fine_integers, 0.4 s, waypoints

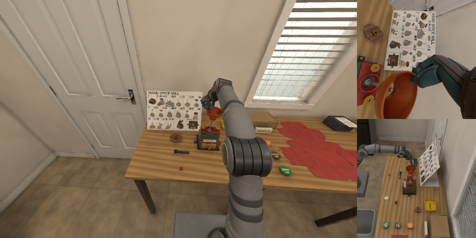R 625 26 272, 26 -36 -90, 70 71 -8, 0, tips 13 34 103, 20 43 105, 6 43 104. Base. Camera 26 164 662, 78 5 -63, 6 -100 0
62466,2632,27181,10215,25362,-3384,0,1341,3414,10339,1993,4347,10462,560,4306,10374,0,0,0

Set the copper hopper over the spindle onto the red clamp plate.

62398,2607,20277,10216,25364,-3416,0,1870,7029,7870,1487,2490,9434,301,2698,9272,-2,-12,-1
